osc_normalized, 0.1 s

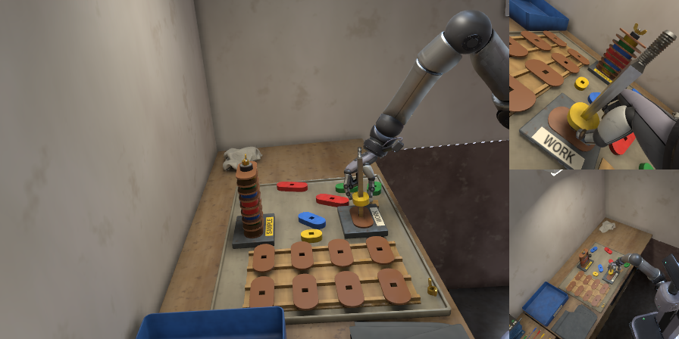R 369 -433 93, 19 23 -96, 71 -70 -3, 24, tips 12 14 104, 12 63 105, 5 38 53, -8 37 47. Base. Camera 1226 199 622, -58 -72 -38, -74 66 -11

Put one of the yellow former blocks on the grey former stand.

[0.000, -0.001, -0.039, 0.000, 0.000, 0.000, 0.77, 0.000, 0.000, 0.000, 0.000, 0.000, 0.000, 0.000, 0.000, 0.000, 0.000, 0.000, 0.000, 0.000, 0.000, 0.000]
